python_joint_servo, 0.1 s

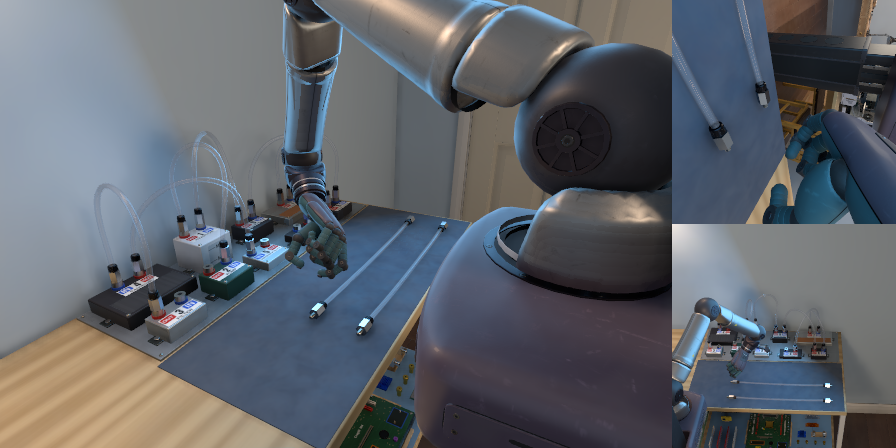R joints 20 67 -17 76 26 92 112, 429 -133 92, 8 74 -67, -99 -3 -15, 16, tips 17 25 107, 17 69 108, 6 44 74, -10 40 66, -21 39 59. Torso joints 756. Base. Camera 81 360 451, 46 -79 -40, -87 -49 -3
arm.servo_j([0.344, 1.167, -0.304, 1.334, 0.453, 1.599, 1.947])
arm.gripper.move(0.016)
arm.move_thumb(0.017, 0.025, 0.107)
arm.move_index(0.017, 0.069, 0.108)
arm.move_middle(0.006, 0.044, 0.074)
arm.move_ring(-0.010, 0.040, 0.066)
arm.move_little(-0.021, 0.039, 0.059)
torso.move(0.756)
base.move(0.000, 0.000, 0.000)

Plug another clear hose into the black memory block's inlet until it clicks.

arm.servo_j([0.378, 1.196, -0.299, 1.313, 0.463, 1.642, 1.943])
